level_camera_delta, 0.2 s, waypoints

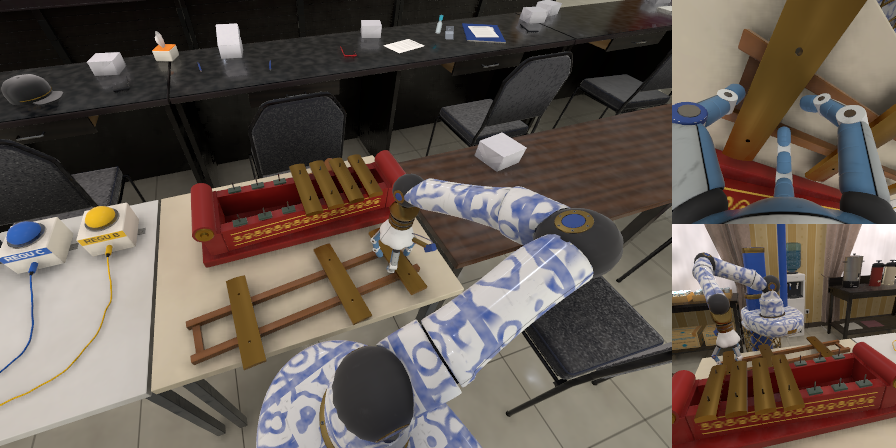R 151 717 503, -5 100 -2, -90 -5 -42, 61, tips 0 -56 147, 25 15 147, -25 15 147. Base. Camera 754, 0 75 66, 100 0 0

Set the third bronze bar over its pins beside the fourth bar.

R500507500501500497493t500500500i496497500m505497500 B500499500
